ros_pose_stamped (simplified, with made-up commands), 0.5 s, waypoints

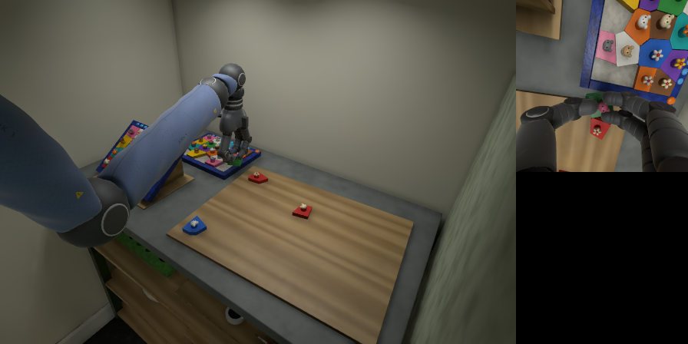R 806 -409 65, 0 -1 -100, 97 -25 0, 4, tips 0 -17 158, 15 10 160, -15 10 159. Base. Camera -20 -671 563, 82 18 -54, 23 -97 2
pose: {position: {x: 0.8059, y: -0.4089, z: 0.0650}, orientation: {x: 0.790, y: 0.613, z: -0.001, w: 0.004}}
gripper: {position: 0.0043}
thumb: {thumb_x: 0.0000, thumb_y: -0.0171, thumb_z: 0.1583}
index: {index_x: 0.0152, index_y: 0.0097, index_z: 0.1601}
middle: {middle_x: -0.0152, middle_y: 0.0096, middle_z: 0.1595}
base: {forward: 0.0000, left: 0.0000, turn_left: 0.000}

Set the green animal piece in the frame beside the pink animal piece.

pose: {position: {x: 0.8175, y: -0.3655, z: 0.0592}, orientation: {x: 0.896, y: 0.444, z: 0.002, w: 0.001}}
gripper: {position: 0.0000}
thumb: {thumb_x: 0.0000, thumb_y: -0.0145, thumb_z: 0.1571}
index: {index_x: 0.0152, index_y: 0.0073, index_z: 0.1591}
middle: {middle_x: -0.0152, middle_y: 0.0086, middle_z: 0.1583}
